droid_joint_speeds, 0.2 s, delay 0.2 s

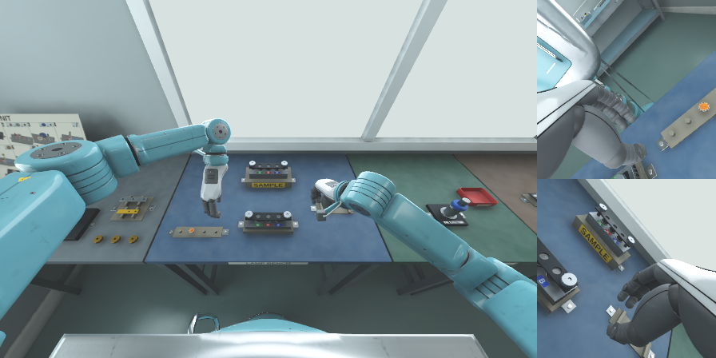R joints 31 38 -43 128 23 -89 46, 424 -157 140, 0 0 -100, 99 17 0, 34, tips 15 23 124, 24 71 125, 6 71 125. L joints 82 22 -92 69 109 -105 -132, 427 160 140, 0 0 -100, 100 -1 0, 33, tips 16 -22 124, 23 -71 125, 6 -71 125. Torso joints 401. Base. Head 0 48. Camera 118 0 606, 67 0 -74, 0 -100 0

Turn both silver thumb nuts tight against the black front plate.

[0.01, 0.00, 0.00, 0.00, 0.00, -0.01, 0.00, 0.65, 0.000, 0.000, 0.000, 0.000, 0.000, 0.000, 0.000, 0.000, 0.000, 0.00, 0.00, 0.00, 0.01, 0.00, 0.00, 0.00, 0.65, 0.000, 0.000, 0.000, 0.000, 0.000, 0.000, 0.000, 0.000, 0.000, 0.000, 0.000, 0.000, 0.00, 0.00, 0.00]
